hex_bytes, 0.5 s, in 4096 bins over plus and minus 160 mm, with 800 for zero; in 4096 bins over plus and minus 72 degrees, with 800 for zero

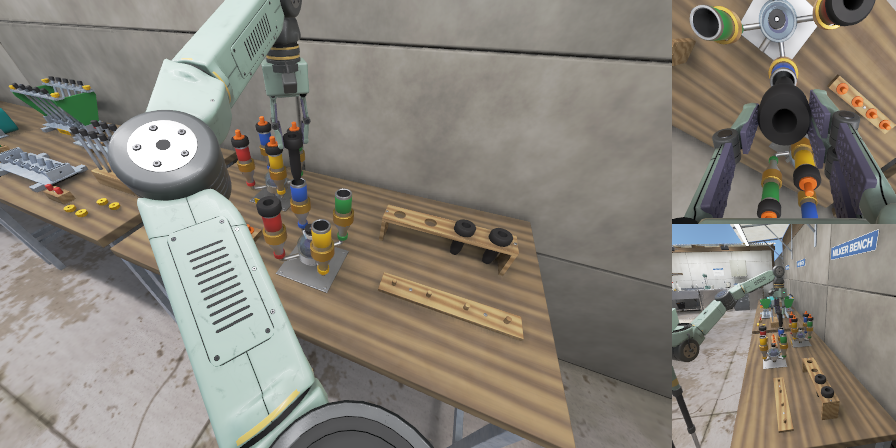R -100 243 571, 0 100 0, -97 0 -25, 44. Base. Head 8 42. Camera 592, 0 67 74, 100 0 0

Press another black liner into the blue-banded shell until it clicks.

8017FA8CE800800800A4B800800800800800
